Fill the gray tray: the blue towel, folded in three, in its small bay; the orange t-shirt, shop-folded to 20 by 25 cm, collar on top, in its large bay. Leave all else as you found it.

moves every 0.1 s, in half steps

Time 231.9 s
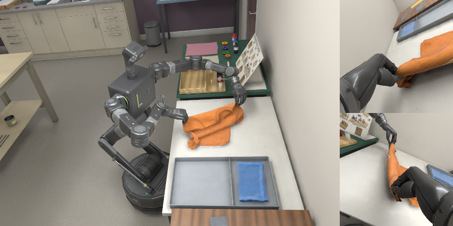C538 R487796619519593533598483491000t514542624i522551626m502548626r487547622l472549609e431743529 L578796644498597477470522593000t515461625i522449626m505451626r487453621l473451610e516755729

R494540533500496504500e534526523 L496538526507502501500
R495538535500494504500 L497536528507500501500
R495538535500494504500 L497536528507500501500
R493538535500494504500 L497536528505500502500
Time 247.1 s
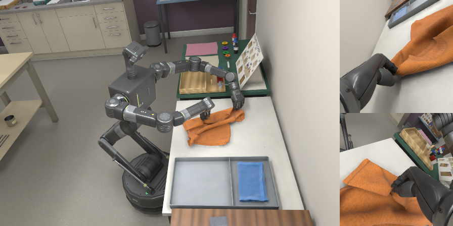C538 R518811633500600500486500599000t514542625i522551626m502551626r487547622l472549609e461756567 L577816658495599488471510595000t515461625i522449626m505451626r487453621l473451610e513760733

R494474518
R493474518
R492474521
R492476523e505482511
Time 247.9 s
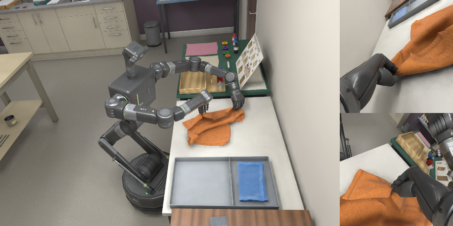C538 R516803641500600500486500599000t514542625i522551626m502551626r487547622l472549609e462751570 L577816658495599488471510595000t515461625i522449626m505451626r487453621l473451610e513760733

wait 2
R497498499
hold
L497494499
R495492493500502500500 L496484495
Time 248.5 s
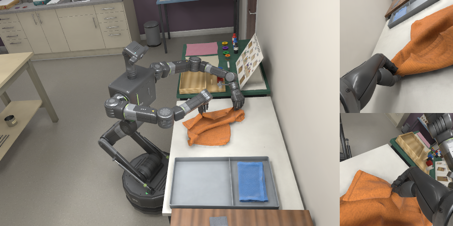C538 R516802642500600500486500599000t514542625i522551626m502551626r487547622l472549609e462751570 L577816658495599488471510595000t515461625i522449626m505451626r487453621l473451610e513760733

R493484488500504500500 L495470487497502499500
R491474478500508500500 L494452476496502500500
R487470475499510498500 L494442470495502498500
R487464471499512498500 L491434465495502498500
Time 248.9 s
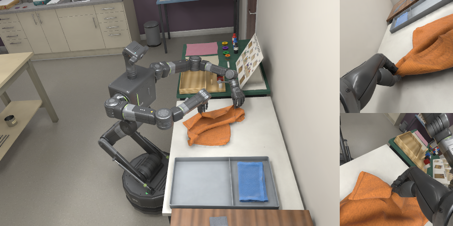C538 R515799638500600500490500600000t514543625i522551626m502551626r487547622l472549609e461749565 L577808654495599485472513595000t515461625i522449626m505451626r487453621l473451610e514758732

R486462471500512500500 L491434465495502498500
R487462471500512500500 L491434465496502500500
R487462471500512500500e485474470 L491436465496502500500
R487460471500512500500e485472470 L491434463495502498500
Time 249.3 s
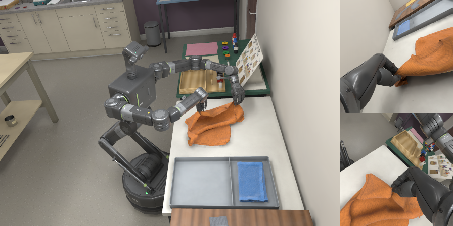C538 R512791632500600499500501600000t514543625i522551626m502551626r487547622l472549609e457744558 L575794646496598482473516595000t515461625i522449626m505451626r487453621l473451610e516756730

R487458471500510500500e484472472 L491436463495502498500
R487458471500510500500 L490436461495502498500
R487454471500510500500 L492436460495500498500
R487454469503512501500 L489438459493500499500
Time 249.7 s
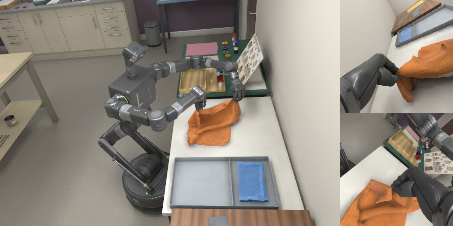C538 R510782626500600500507500600000t514543625i522551626m502551626r487547622l472549609e454739552 L574782638497598478474520594000t515461625i522449626m505451626r487453621l473451610e518753727

R487452469503510501500 L490438461493500499500e510480483
R488452468502510499500 L492438460492502497500
R487448471502510499500 L491440458492500497500
R487446471502510499500e477472477 L488440457493500499500
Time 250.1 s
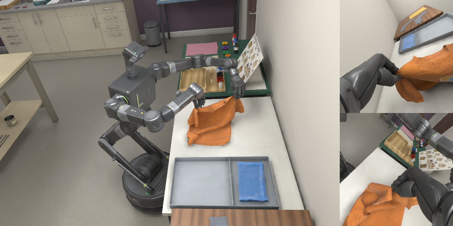C538 R509774621501600501513499599000t514543625i522551626m502551626r487547622l472549609e449735547 L573772631498596474475525594000t515461625i522449626m505451626r487453621l473451610e520750723

R487444471504508500500e478472479 L488440457493500499500
R488440468504508498500 L490440456492500497500
R487440469502510499500 L490442456492500497500
R487440469502510499500 L489442455492500497500
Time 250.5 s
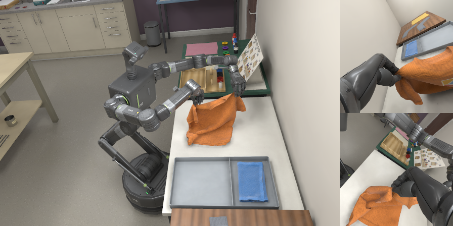C538 R507762614501600503520497598000t514543625i522551626m502551626r487547622l472549609e445729542 L571759621499595468475530592000t515461625i522449626m505451626r487453621l473451610e522747717

R487440469503510501500 L487442455492500497500
R488438466504508500500 L487442455490500498500
R488438466504508498500e477472486 L489442453490500498500
R488440466504508498500e475468487 L489444453492500497500
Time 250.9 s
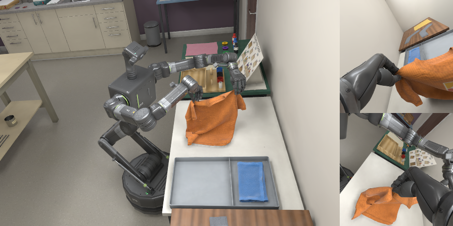C538 R505751609502600506525494597000t514543625i522551626m502551626r487547622l472549609e440725539 L570750613501593463476536590000t515461625i522449626m505451626r487453621l473451610e524744711

R488440466502510499500e478472490 L489442453492500497500
R489442463502510499500e480480489 L489446453493500499500
R491442463502510499500e481480491 L488446451493500499500e505476461
R491446463504510500500e479478492 L488448451492500497500
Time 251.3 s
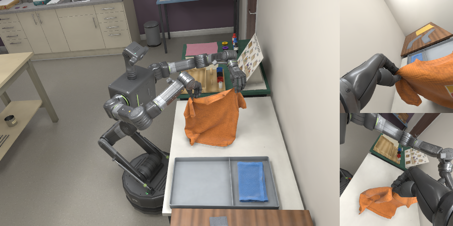C538 R503739601503600507532492594000t514543625i522551626m502551626r487547622l472549609e436720537 L568738602502591459476541588000t515461625i522449626m505451626r487453621l473451610e526739703

R490444461504508498500e479480492 L488444451492500497500
R489448459502508499500 L488448451493500499500
R489448459502508499500 L489448448493500499500
R490450456502508499500 L491450447492500497500
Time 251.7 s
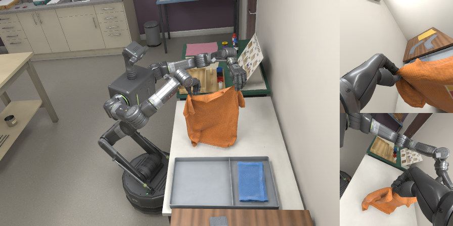C538 R502730594504600509537490592000t514543625i522551626m502551626r487547622l472549609e432716535 L567729593503589455477545586000t515461625i522449626m505451626r487453621l473451610e526734695

R490452456504508498500 L491450447492500497500
R489450455504508498500 L491448447492498497500
R490450452502508499500 L490450446492498497500
R490450452502508499500e485480500 L490450446492500497500
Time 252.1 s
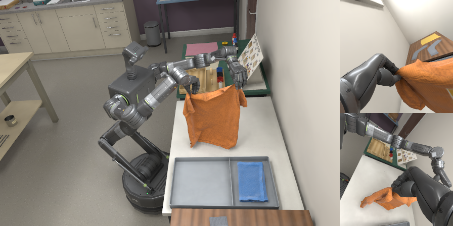C538 R501719584505599511543488590000t514543625i522551626m502551626r487547622l472549609e428714534 L565719581505586450477550584000t515461625i522449626m505451626r487453621l473451610e525729685

R492454456502508499500e483480501 L491454447493500499500
R492462462501506497500 L493462457495500498500
R495472472501504497500 L493472468
R496482484 L496482484497500499500
